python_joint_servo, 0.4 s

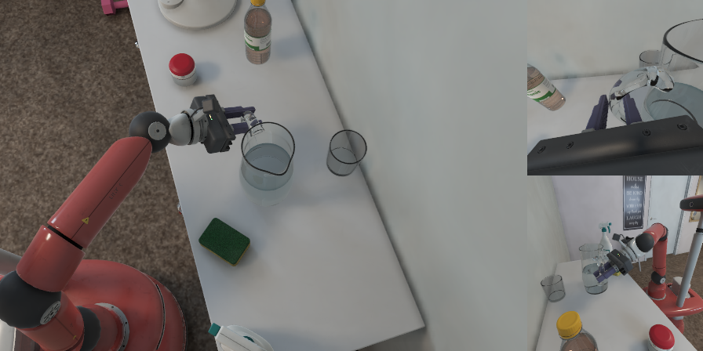R joints -12 5 41 87 -55 41 56, 519 378 128, 86 28 -43, 34 -94 7, 26. Torso joints 184. Camera 495 -75 996, 4 35 -94, 100 -9 1
arm.servo_j([-0.218, 0.091, 0.707, 1.523, -0.959, 0.720, 0.974])
arm.gripper.move(0.026)
torso.move(0.184)

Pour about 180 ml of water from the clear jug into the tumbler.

arm.servo_j([-0.218, 0.091, 0.707, 1.524, -0.959, 0.721, 0.974])
arm.gripper.move(0.000)
